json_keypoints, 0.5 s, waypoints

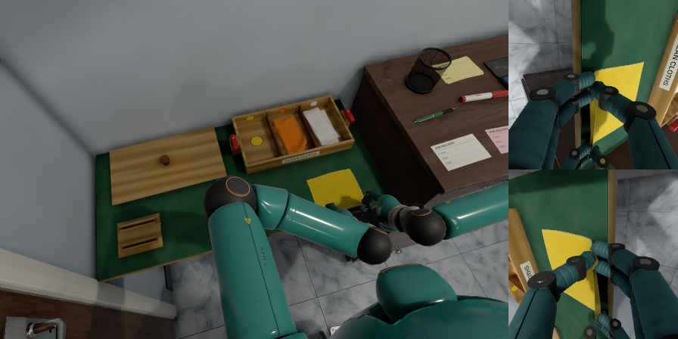R 399 -87 26, 57 6 -82, -82 -7 -57, 0, tips 0 -5 146, 12 7 148, -12 8 147. L 384 30 27, 58 7 -81, 81 8 58, 0, tips 0 5 147, 12 -6 148, -12 -6 148. Base. Camera 132 255 814, 48 -6 -87, -17 -99 -3
{"right": {"points": [330.6, -94.9, 124.7, 407.3, -86.4, 32.2, 391.0, -87.8, 20.7], "thumb": [0.0, -5.5, 146.1], "index": [11.5, 6.6, 147.9], "middle": [-11.5, 8.0, 146.6]}, "left": {"points": [314.6, 21.9, 124.2, 392.2, 30.5, 32.5, 376.0, 29.0, 20.9], "thumb": [0.0, 4.6, 147.1], "index": [11.5, -5.9, 148.2], "middle": [-11.5, -6.1, 147.7]}, "base": [0.0, 0.0, 0.000]}

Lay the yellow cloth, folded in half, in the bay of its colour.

{"right": {"points": [348.2, -93.6, 163.8, 424.9, -85.2, 71.3, 408.6, -86.6, 59.8], "thumb": [0.0, 2.3, 143.3], "index": [11.5, -2.1, 145.0], "middle": [-11.5, 1.2, 144.8]}, "left": {"points": [332.1, 23.9, 163.6, 409.6, 32.6, 71.9, 393.4, 31.1, 60.2], "thumb": [0.0, -9.3, 140.2], "index": [11.5, 5.4, 143.3], "middle": [-11.5, 4.4, 142.8]}, "base": [0.7, 0.1, 0.000]}
